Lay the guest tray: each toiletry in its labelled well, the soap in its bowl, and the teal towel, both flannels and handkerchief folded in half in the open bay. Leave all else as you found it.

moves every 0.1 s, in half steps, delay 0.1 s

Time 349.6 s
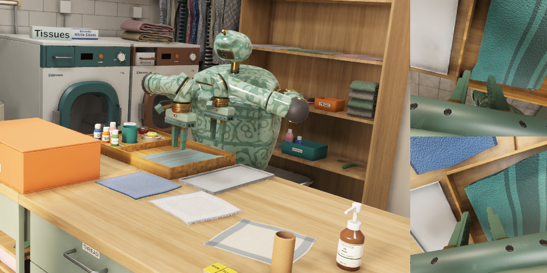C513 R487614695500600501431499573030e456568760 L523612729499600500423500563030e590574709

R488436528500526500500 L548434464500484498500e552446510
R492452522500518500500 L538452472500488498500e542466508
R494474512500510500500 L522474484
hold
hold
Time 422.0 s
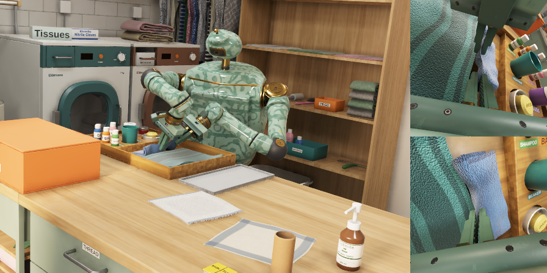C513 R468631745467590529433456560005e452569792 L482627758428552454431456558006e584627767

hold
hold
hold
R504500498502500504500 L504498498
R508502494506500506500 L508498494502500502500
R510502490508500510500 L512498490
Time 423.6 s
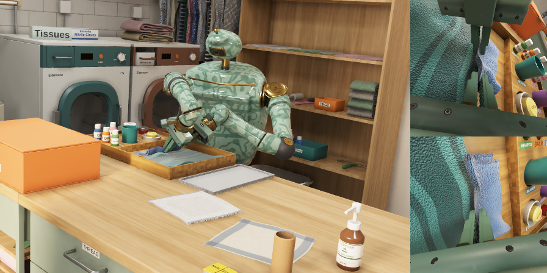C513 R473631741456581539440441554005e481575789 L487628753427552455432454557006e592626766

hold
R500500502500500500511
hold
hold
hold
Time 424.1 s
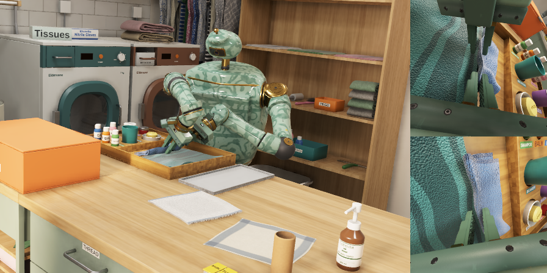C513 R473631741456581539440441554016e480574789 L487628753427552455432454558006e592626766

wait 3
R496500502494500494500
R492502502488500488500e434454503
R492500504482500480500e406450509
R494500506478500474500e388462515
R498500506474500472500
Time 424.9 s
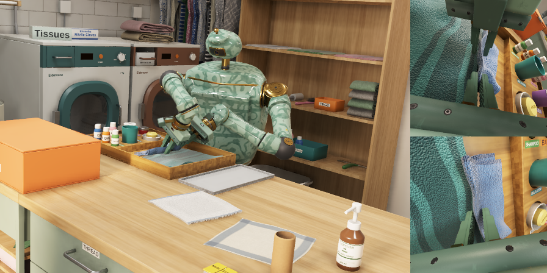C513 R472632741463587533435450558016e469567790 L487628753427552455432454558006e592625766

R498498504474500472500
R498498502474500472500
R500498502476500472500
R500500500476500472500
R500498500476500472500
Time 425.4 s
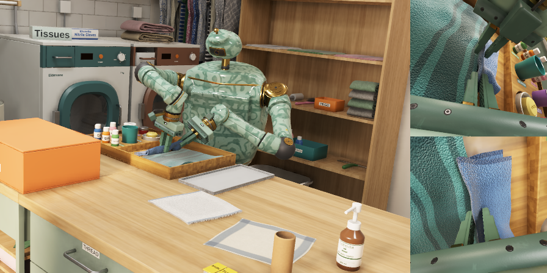C513 R472632742486598511426482565016e442563797 L487628753427552455432454558006e592625766

R502496498476502472500
R504494498476500472500
R504496496476500472500
R504494496476500474500
R506492496476500474500
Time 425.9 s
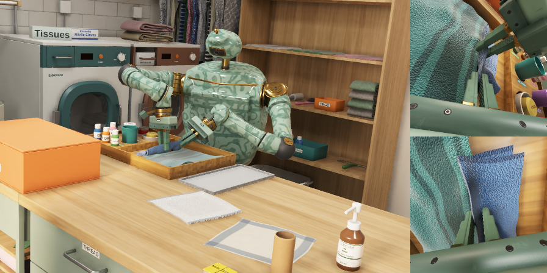C513 R472631741512599489426516566016e425568806 L487628753427552455432454558006e592625766

R506490496474500472500
R506490496474500472500
R506488496476500474500
R506486494484500482500
R508484492
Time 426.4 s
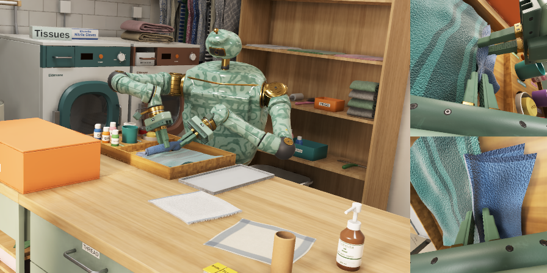C513 R474629740535588468434547559016e413577817 L487628753427552455432454558006e592625766

R512478490500500500500
R514470488506500506500
R510462490512500512500
R502454496516500518500
R492444504520500522500
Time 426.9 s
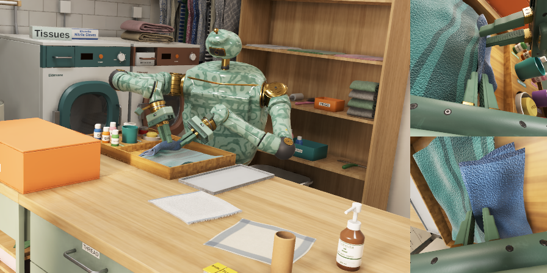C513 R476622737534589469434546560016e416573813 L487628753427552455432455558006e592625766

R486434508524500524500
R484426514528498522500
R484422524532498516500
R474418538534498512500
R466420550534498508500
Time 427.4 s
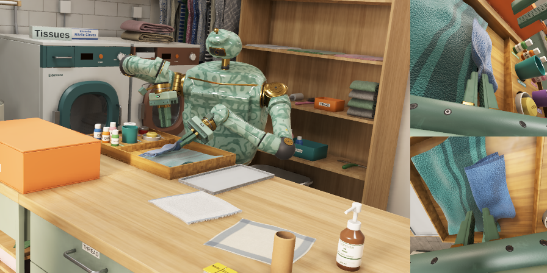C513 R472605739517598491427518566016e428556808 L487628753427552455432454557006e592625766

R466430548528498506500
R472448538520498504500
R484472520512498502500
R494490508
hold
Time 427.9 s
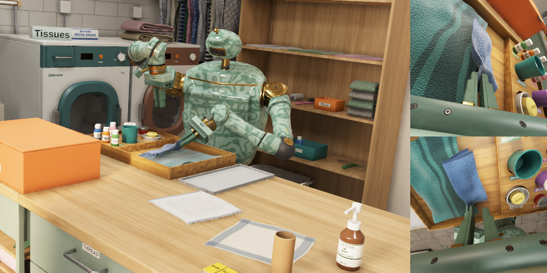C513 R465590749512599512426501567016e433545810 L487628753427552455432454558006e592625766

hold
L506502504512506494500
L510506506522512488500
L512506506526516486500
L512506508526516486500
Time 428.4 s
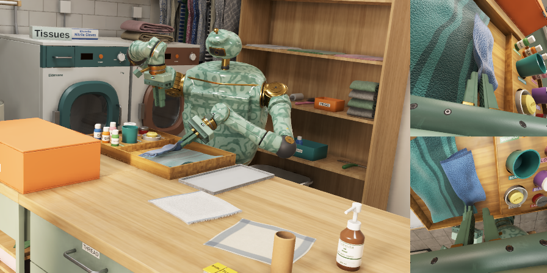C513 R465590749512598513426500567016e434545810 L488628754428558462432453557006e593623764

L514504508526516486500
L514504508526516486500
L510502506516510490500
L504500504506504496500
hold
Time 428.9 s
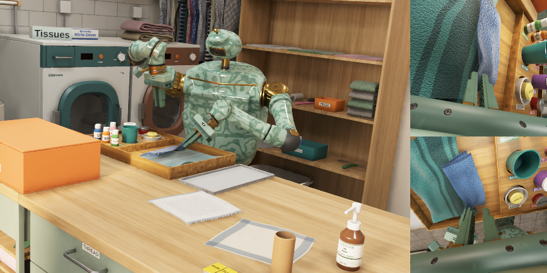C513 R465590749512598513426500567016e434545810 L491629755431571485434448555006e595615760

hold
L500500500500500500512
hold
L500498502
hold
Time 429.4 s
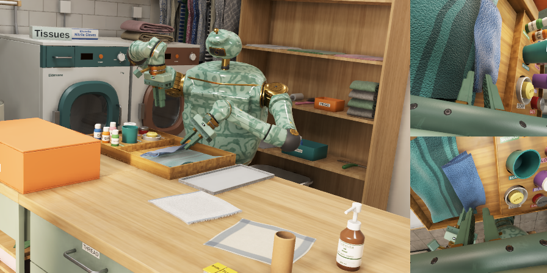C513 R465590749512598513426500567016e434545810 L491630755432572486434448555018e595615760

hold
hold
R494500512498498502540 L502496500
R486500524498496502540 L506494500
R478500538498494502536 L510490502
R474500544496492502500 L512488502
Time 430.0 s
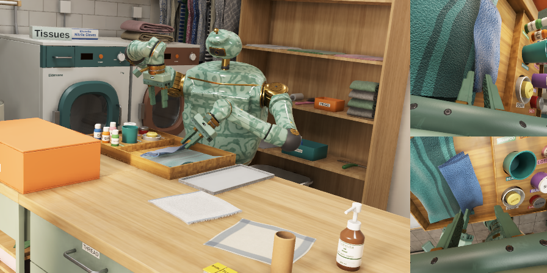C513 R463590752510599512424500565056e431544812 L492629755432572486434448555018e596615760

R474502548496492504500 L516486500
R474502548496492504500 L520482500
R474502546496492502500 L526480498
R474502546498492502500 L530478496
R472502548498492502500 L526474498500502496500
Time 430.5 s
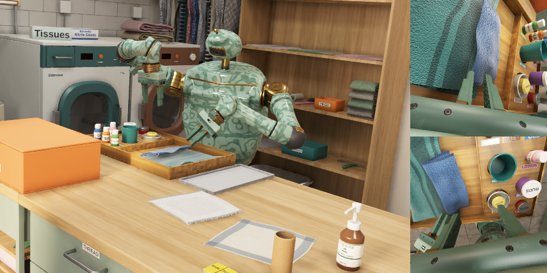C513 R456591764507599509420501560066e420544823 L497625755432572486434448555018e600612759

R474500546498492502500 L518470500498502490500
R472502546496492502500 L508466500496504480500
R472502546496492504500 L502462500496506472500
R472502548498492504500 L498458500496508468500
R474500546498492504500 L496458498496508468500
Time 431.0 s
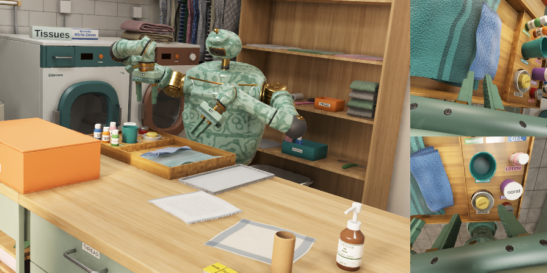C513 R449591776504600506415501553066e411545835 L500616755443581487429460558018e598600755

R474502546496492502500 L494462498498506466500
R474502546496492502500 L486466502498502466500
R474502548498492502500 L470470510498498466500
R474500548498492504500 L452472520500494468500
R474502546496492504500 L430476529502494468500
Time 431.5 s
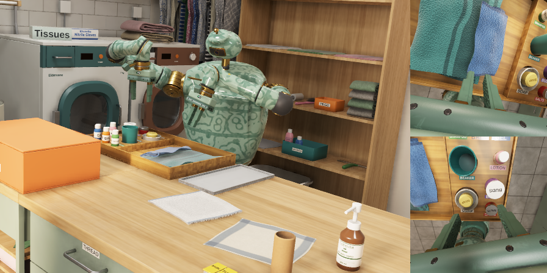C513 R442592788502600503412500547066e405548847 L495607755469594487422483560018e582578752

R474502544496492502500 L418480535502494468500e368436545
R478502538498494502500 L424484533500494474500e380454551
R486500528500496502500 L442490526500496482500
R496498514 L470494514500498492500
hold
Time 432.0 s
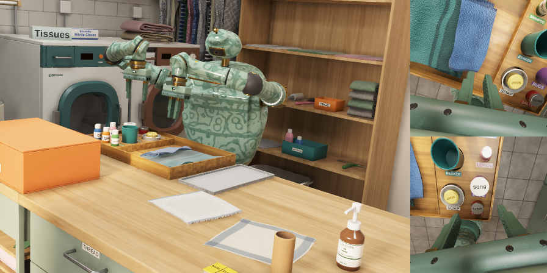C513 R436592797500600500409500542066e401552858 L477603763492599488418500557018e553562763

R502500500500500500500
hold
hold
B501502500
R500498500 B503505499
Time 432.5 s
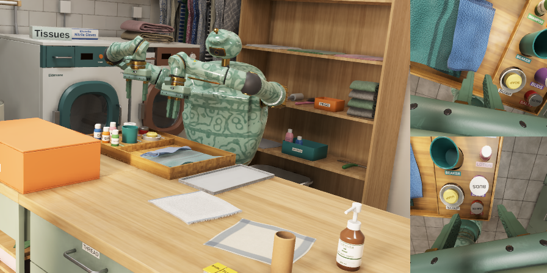C513 R436593797500600500409500542066e400552859 L477603763492599488418500557018e551562764

B505508498
B507512497
B508516496
B510519495
B512522495
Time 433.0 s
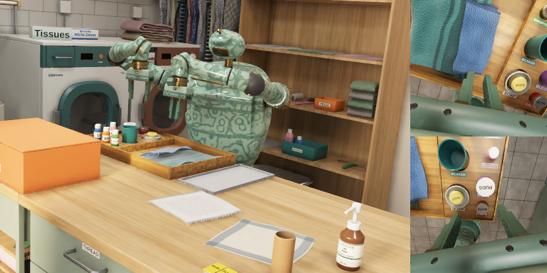C513 R440593793500600500410500543066e404552856 L480603759492599488418500558018e554562760

B515526494
B516529493
B517531492
B519534492
B521536491
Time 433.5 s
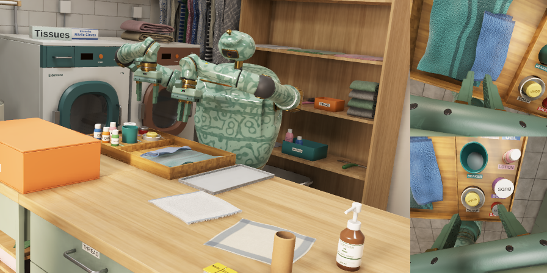C513 R449593784500600500411500545066e415552847 L489603748492599489420500559018e562562748

B522538491
B522541491
B523543490
B525544489
B526545489
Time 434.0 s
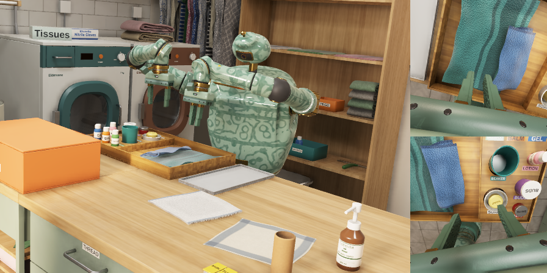C513 R463592769499600500412500548066e430552834 L501602732491599489422500562018e574562730

B526547489
B526547489
B527548488
B527547488
B527548488
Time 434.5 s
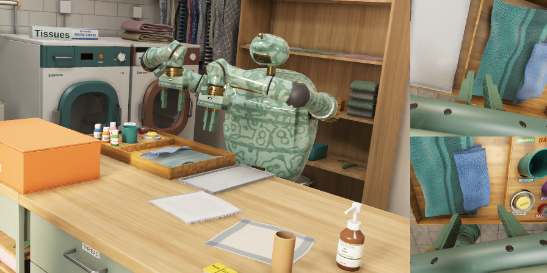C513 R478592751500600500414500552066e448552818 L514602713491599489424500566018e587562708

B526547489
B526547489
B526546489
B525545489
B524543490
